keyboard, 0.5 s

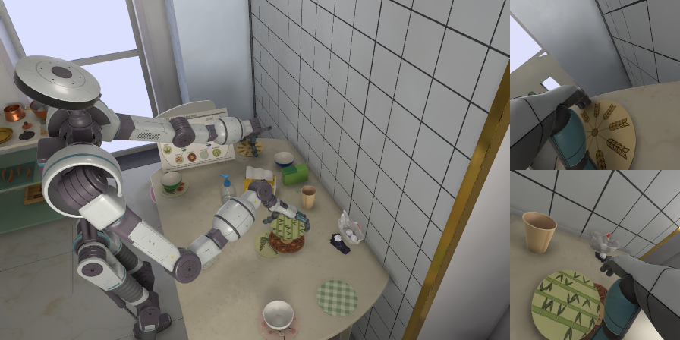R 85 1378 1256, -3 100 0, 98 3 -19, 119, tips 22 -37 137, 30 152 137, 6 153 139. L -92 1433 1947, -2 100 0, 44 1 -90, 119, tips 21 31 142, 29 -145 143, 6 -145 143. Base. Camera 1441, -3 64 77, 100 4 0

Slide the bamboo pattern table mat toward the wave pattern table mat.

R> d9 f27 w23 k2 e1 j1 thumb 0 5 4 index 0 -2 2 middle 0 -4 3 L> thumb 1 0 0 index 0 1 0
